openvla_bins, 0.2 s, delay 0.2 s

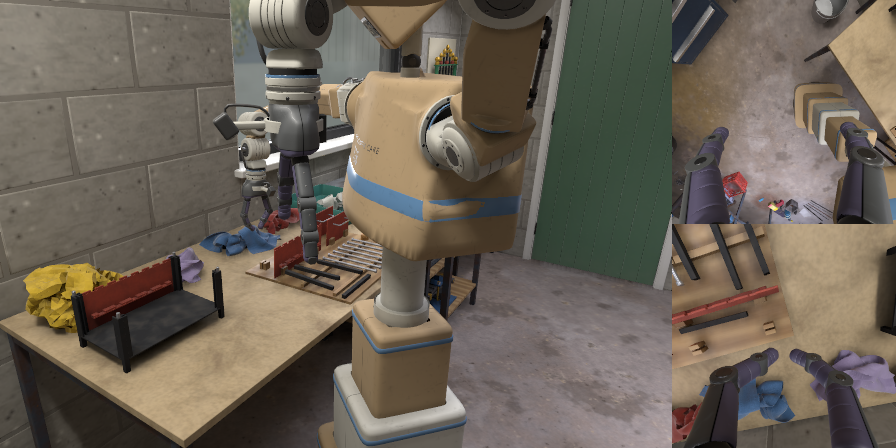R -243 5 1486, -4 95 32, -75 18 -64, 12, tips 0 -14 146, 0 14 147. L -48 5 585, -1 94 34, -28 -32 90, 126, tips 0 75 146, 0 -74 147. Base. Camera 672, 1 -94 -34

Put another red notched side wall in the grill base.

149 127 139 127 178 145 25 128 128 128 128 128 128 128 128 128 128 128 128 255 128 128 128 128 128 128 128 128 128
